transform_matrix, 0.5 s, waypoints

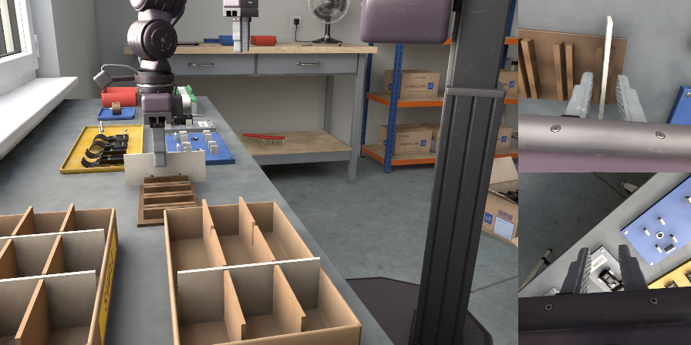R 441 28 232, 0 0 -100, 0 100 0, 30. L 408 453 57, -1 0 -100, 58 -81 -1, 26. Base. Camera -74 1130 298, 37 -88 -31, -92 -39 1
right matrix: -1.000 -0.003 -0.005 0.441 -0.003 1.000 0.002 0.028 0.005 0.002 -1.000 0.232; gripper: 0.030
left matrix: 0.812 0.584 -0.007 0.408 0.584 -0.812 0.004 0.453 -0.004 -0.008 -1.000 0.057; gripper: 0.026
base: 0.000 0.000 0.000

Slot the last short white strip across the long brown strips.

right matrix: -1.000 -0.003 -0.005 0.441 -0.004 1.000 0.002 0.028 0.005 0.002 -1.000 0.232
left matrix: 0.807 0.591 -0.005 0.408 0.591 -0.807 0.003 0.453 -0.002 -0.006 -1.000 0.047; gripper: 0.000
